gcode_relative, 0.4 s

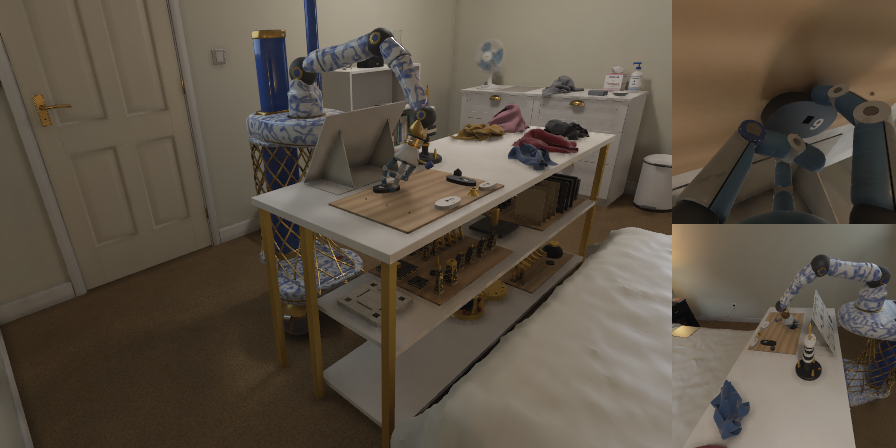R 543 -9 777, -18 -40 -90, -36 -82 44, 55, tips 0 28 103, 34 18 148, -34 18 148. Base. Camera 1458 -1053 1249, -70 59 -40, 66 75 -5

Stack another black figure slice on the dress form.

G91 G1 X-0.1 Y0.3 Z4.8 A0.0 B0.0 C0.0 S39.5
M100 (index) -4.7 1.3 -0.9
M100 (middle) 4.6 2.0 -0.9
